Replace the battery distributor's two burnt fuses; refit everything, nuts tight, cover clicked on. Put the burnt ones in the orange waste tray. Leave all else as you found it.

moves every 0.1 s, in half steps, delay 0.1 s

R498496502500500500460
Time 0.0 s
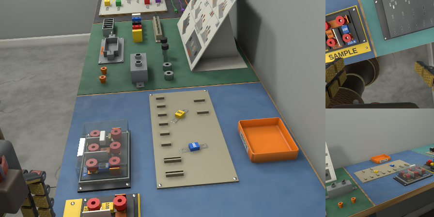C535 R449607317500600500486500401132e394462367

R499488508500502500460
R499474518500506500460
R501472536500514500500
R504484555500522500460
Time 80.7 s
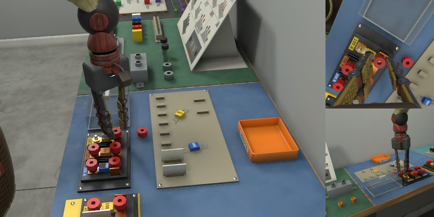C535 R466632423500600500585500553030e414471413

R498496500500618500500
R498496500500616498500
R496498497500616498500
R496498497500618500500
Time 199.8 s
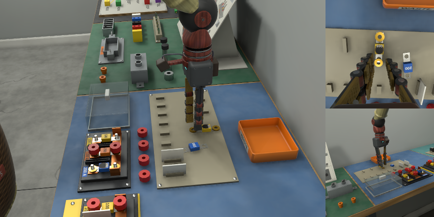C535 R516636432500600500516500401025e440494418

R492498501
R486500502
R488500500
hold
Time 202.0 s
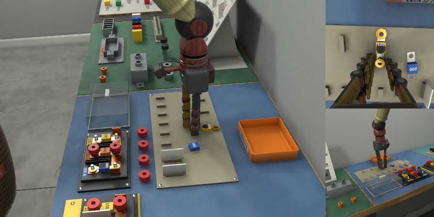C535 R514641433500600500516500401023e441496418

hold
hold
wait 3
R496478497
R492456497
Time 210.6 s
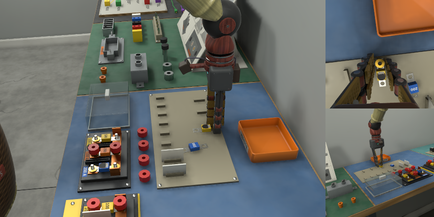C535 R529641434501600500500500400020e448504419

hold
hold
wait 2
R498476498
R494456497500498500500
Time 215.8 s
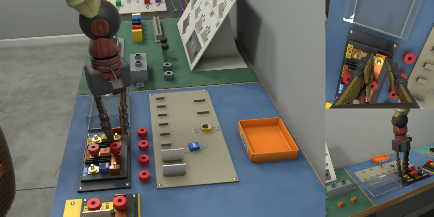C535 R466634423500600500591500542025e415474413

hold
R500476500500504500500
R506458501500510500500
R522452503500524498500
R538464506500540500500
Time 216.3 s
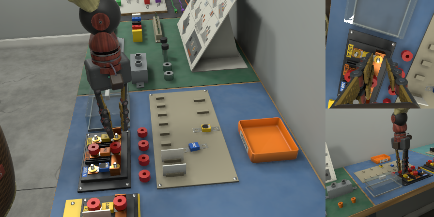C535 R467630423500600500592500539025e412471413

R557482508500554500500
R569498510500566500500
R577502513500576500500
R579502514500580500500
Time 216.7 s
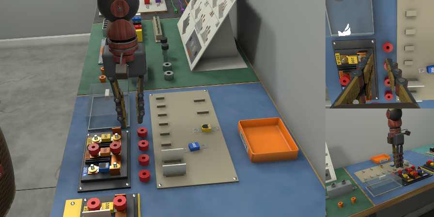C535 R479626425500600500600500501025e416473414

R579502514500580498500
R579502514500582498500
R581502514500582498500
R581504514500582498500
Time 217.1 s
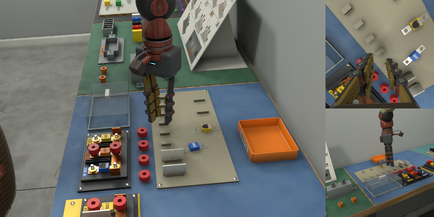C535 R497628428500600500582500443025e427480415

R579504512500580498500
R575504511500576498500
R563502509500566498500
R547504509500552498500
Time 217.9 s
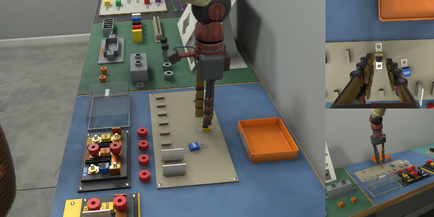C535 R523634433499600500508500400025e443496418

hold
hold
R498496498
hold
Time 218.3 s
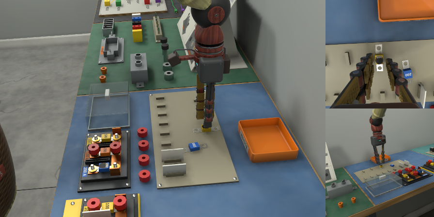C535 R523634433500600500507500400025e443497418

hold
R498496498
hold
hold
R496506497
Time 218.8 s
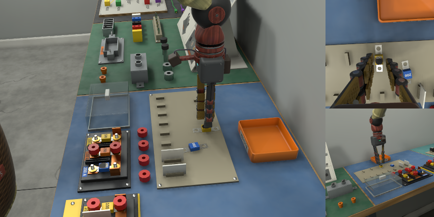C535 R523634433500600500508500400025e443497418

R496514499
R498520500
R500516500
R496510499
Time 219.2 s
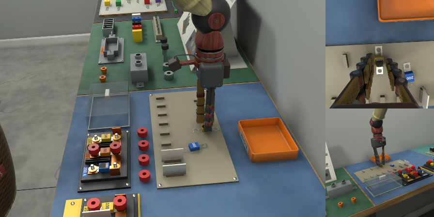C535 R523638433500600500508500400025e444499418

hold
hold
R498494498500500498486
R498496498
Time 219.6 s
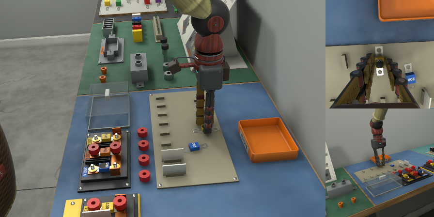C535 R523639433500600500508500400025e444500419

hold
hold
hold
hold
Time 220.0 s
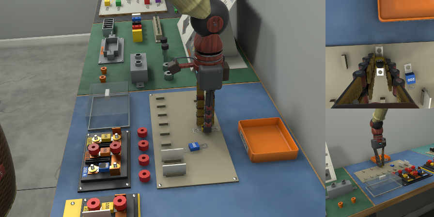C535 R523639433501600500508500400018e444499418

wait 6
R496496499
hold
hold
hold
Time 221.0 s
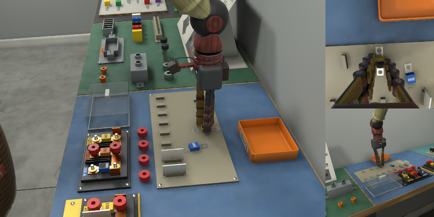C535 R523639433501600500508500400018e444499419

R501478496
R505458493
R523446483
R543450472
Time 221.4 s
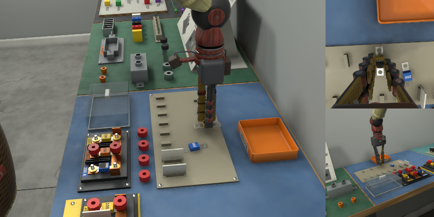C535 R524634432501600500508500400018e443497418

R564468463
R577484455
R585494448
R589492446
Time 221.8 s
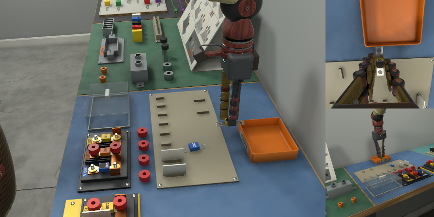C535 R539629424500600500508500400018e448501414

R573492454500500498500
R556494464
R536504475500500498500
R522512485
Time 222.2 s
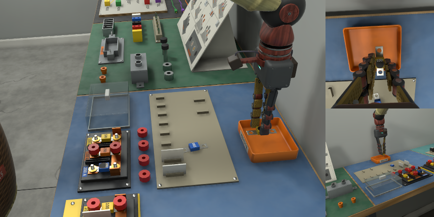C535 R555628415500600500508500400018e457514409

R507512493
R501502496
hold
hold
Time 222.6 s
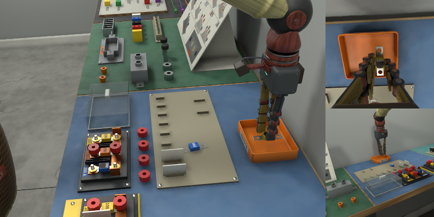C535 R557631413500600500508500400018e459519408

R496510499
R496524501
R496532501500498500500
R496526501
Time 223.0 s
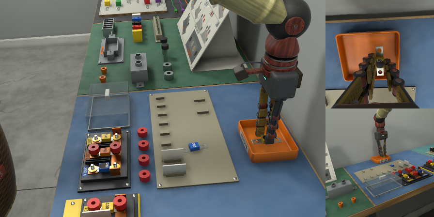C535 R557635414500600500508500400018e460521408

R496520499
R496514499500500498510
R496506497500500500507
R496498497500500500500
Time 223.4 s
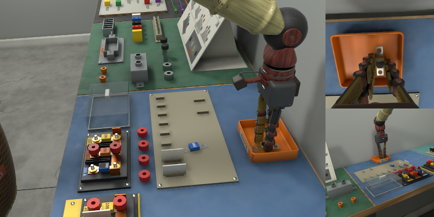C535 R557639414501600500509500400018e460524408

hold
hold
hold
hold
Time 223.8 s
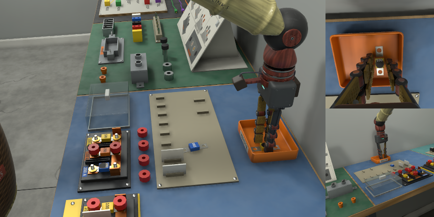C535 R557639414500600500509500400025e460524408

hold
R492476499
R486456496
R465444493
R439450487
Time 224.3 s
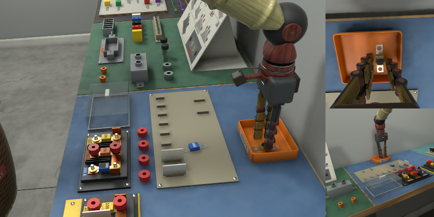C535 R556635414501600500509500400025e459520408

R417464484
R402484479
R388496477
R382498477
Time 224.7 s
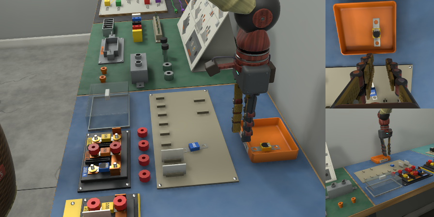C535 R539629411501600500509500400025e449502406

R376496476
R376496476
R376496476
R376498476
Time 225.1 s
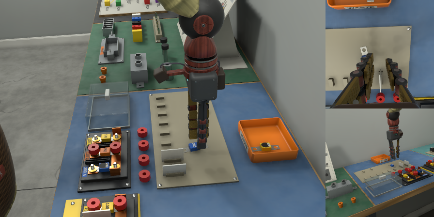C535 R513628406502600500509500400025e435486404

R378498476
R378496476
R380496476
R384498477
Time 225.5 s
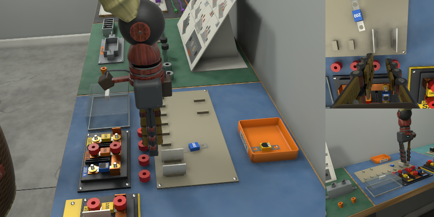C535 R486628401501600500509500400025e421476401

R402498479
R423500485
R451510491
R471522494
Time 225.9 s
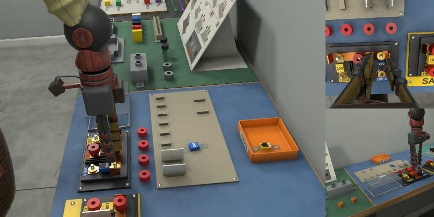C535 R465628397502600500508500400025e410469400

R489516494
hold
hold
hold
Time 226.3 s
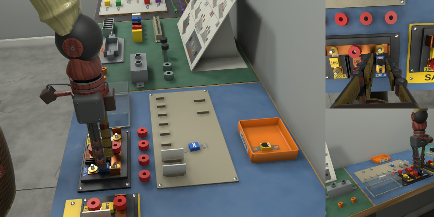C535 R462632396501600500509500400025e410471399

R496504499
R498512498
R498516498
R500512498
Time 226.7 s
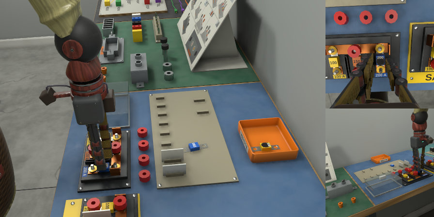C535 R461633396500600500509500400025e412472399

R498506498
hold
hold
R498496498500502500487
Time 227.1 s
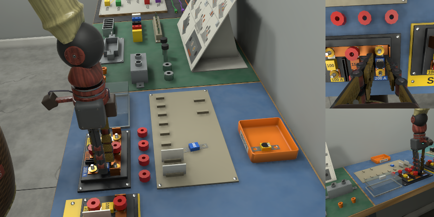C535 R461636396500600500509500400025e413473399

hold
hold
R496498499
hold
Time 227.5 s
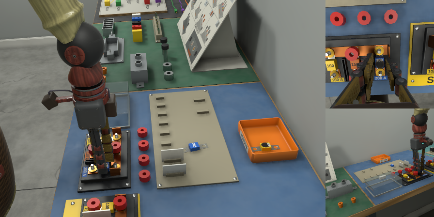C535 R462636396500600500508500400022e413473399

hold
hold
R498498498500500500493
R498498498500500500504
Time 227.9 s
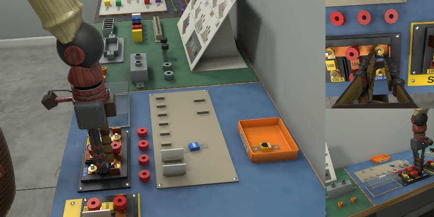C535 R461636396500600500508500400018e413473399

hold
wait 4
R498488498
R498480498
R498474500
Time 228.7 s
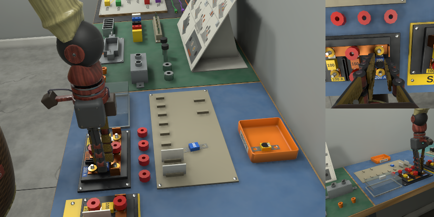C535 R462634396500600500508500400018e413473399

R498470500
R508468499
R522470499
R546480501
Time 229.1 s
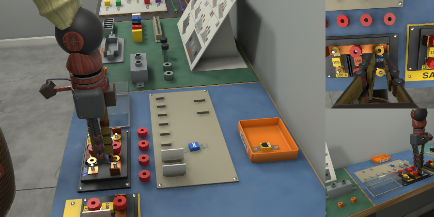C535 R463629396500600500508500400018e409469399

R568492502
R594498504
R615496505
R622496506
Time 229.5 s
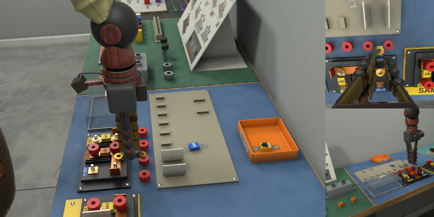C535 R480627397499600500508500400018e416473400

R622496506
R617494505
R609496504
R590510503
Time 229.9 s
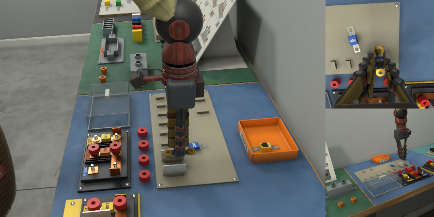C535 R507627398499600500508500400018e431482400

R570528502
R542540500
R518540499
R502524498
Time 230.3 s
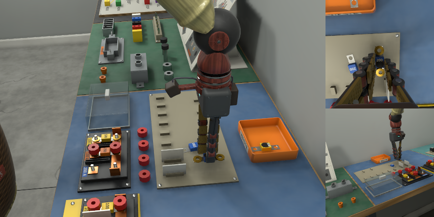C535 R521634399499600500508500400018e442494400

hold
R496496499500498498500
R496496499
R498498500500500500500
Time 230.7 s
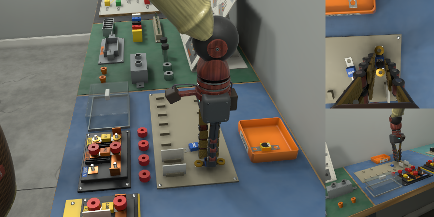C535 R521636399501600500509500400018e443496400

hold
hold
R496500497
R496506497
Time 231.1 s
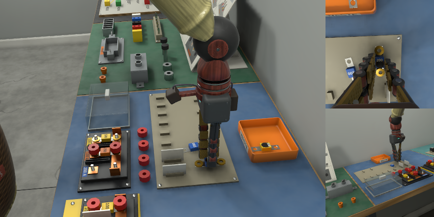C535 R522637399500600500508500400018e443496400

R498510500
R500510500500502500510
R500504500500502500507
hold
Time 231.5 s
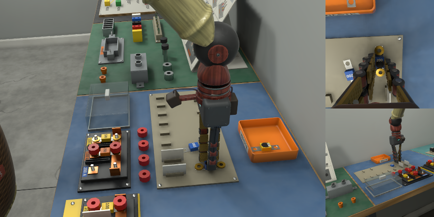C535 R522639399500600500507500400018e444498400

hold
hold
R496496497
hold
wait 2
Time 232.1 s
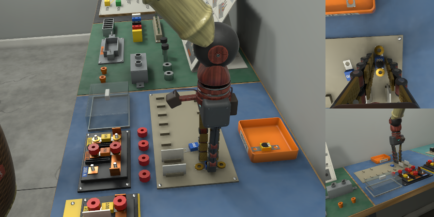C535 R522639399500600500507500400025e444498400

R496476501
R493456509500496500500
R484448528500490500500
R473460549500484500500
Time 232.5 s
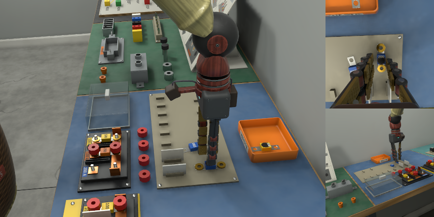C535 R521634401500600500510500400025e442495401

R469478560500482500500
R469500558500482500500
R478520541500486500500
R487528522502492500500
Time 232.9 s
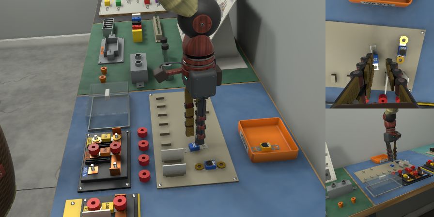C535 R515631413501600499522499403025e438489407

R493518507502496500500
hold
R496494499
hold
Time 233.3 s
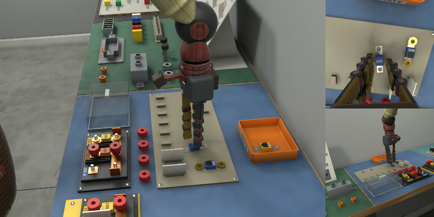C535 R514635415501600500525500403025e438491409

hold
hold
R498506498
R498514498
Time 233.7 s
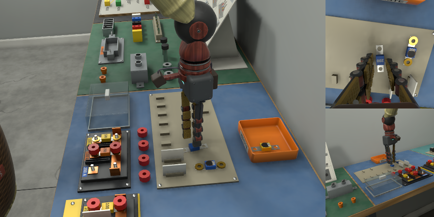C535 R514635416501600500525500403025e438491409

R496518497
R498516498
R498508498
hold
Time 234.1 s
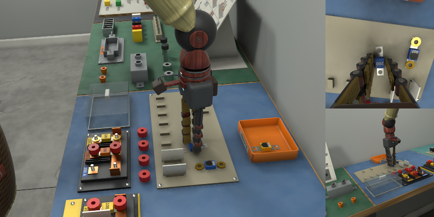C535 R514640415500600500525500403025e440494409

hold
R496496499500498500487
hold
hold
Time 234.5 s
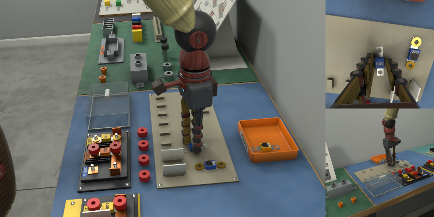C535 R514640415500600500526500403025e440494409

hold
hold
hold
hold
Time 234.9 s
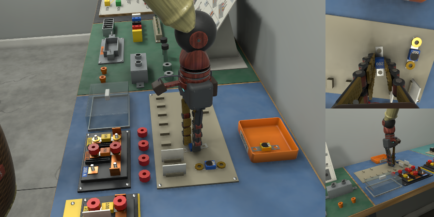C535 R514640415500600500526500403018e440494409

hold
R498496498500500500493
R498496498500500500504
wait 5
R494476497
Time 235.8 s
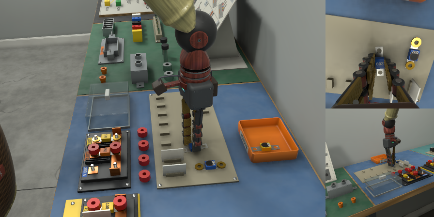C535 R514640415500600500526500403018e440494409

R487456494500502500500
R468446487500504500500
R442450479502506500500
R423466471502508500500
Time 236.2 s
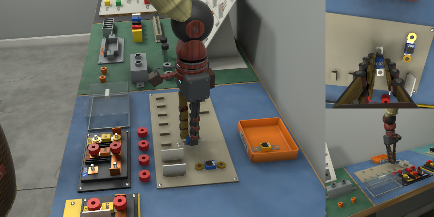C535 R511633414501600500524500403018e436488408

R408486464500508502500
R397498461500510502500
R389498459500510502500
R387498457500510502500
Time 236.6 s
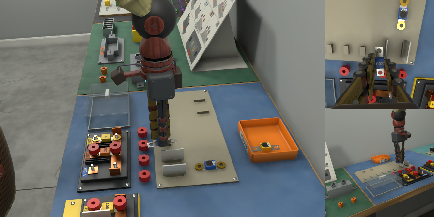C535 R492629407501600500518500402018e424478405

R391498458500510502500
R406498464500510502500
R425500473500508502500
R452508483
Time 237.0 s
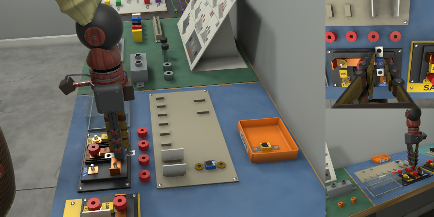C535 R469629399501600501511501401018e412471400

R471518490500502502500
R487512494
R495502495
R496496497
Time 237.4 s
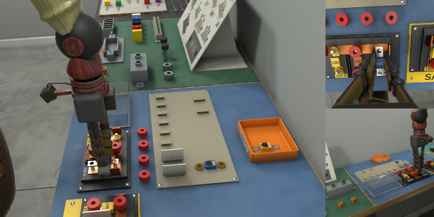C535 R462632396500600501508501400018e411471399

hold
hold
R498498498
R499498496498500500500
